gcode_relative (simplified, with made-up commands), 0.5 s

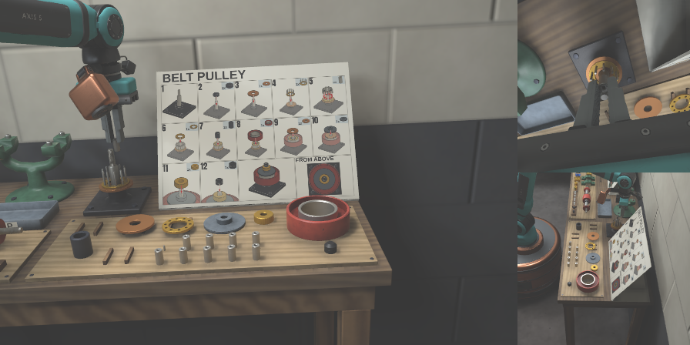R 717 251 138, 0 0 -100, 57 -82 0, 12. Camera 195 -633 418, 69 63 -36, 66 -75 -5

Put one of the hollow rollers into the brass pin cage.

G91 G1 X0.3 Y0.2 Z-33.4 A0.0 B0.0 C0.0 S0.2
